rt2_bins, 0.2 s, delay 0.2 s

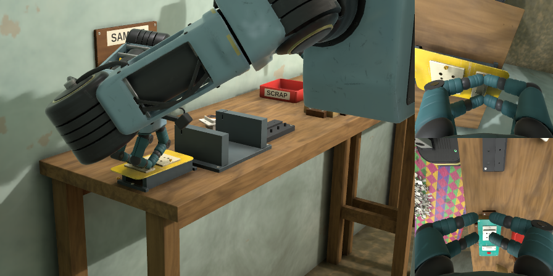R 397 -430 143, 0 0 -100, 100 0 0, 14, tips 19 -15 109, 19 15 109, -19 15 109, -19 -15 110. L 442 132 32, 12 1 -99, -21 98 -1, 0, tips 19 6 109, 19 -7 109, -19 -6 109, -19 6 109. Base. Camera -311 898 434, 59 -75 -31, -79 -62 0

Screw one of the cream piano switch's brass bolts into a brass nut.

0 128 128 128 128 128 128 224 128 128 128 128 128 128 128 128 128 128 128 128 124 123 128 132 126 38 255 128 123 123 128 136 120 128 136 120 128 120 120 128 128 128
